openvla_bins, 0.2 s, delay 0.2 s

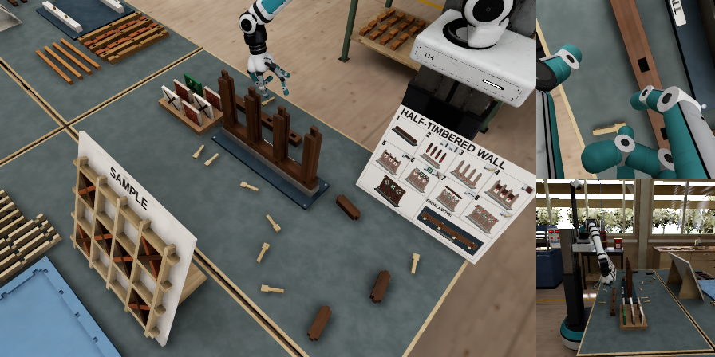R -3 -327 1346, 20 78 59, -87 -14 48, 65, tips 0 -78 147, 21 -7 147, -13 -17 93, -13 18 147, -112 -36 130. Base. Camera 1007, -1 -59 -81

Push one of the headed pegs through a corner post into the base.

124 123 146 152 105 93 104 128 128 128 128 128 128 128 128 128 128 128 128 128 128 128 128 128 128
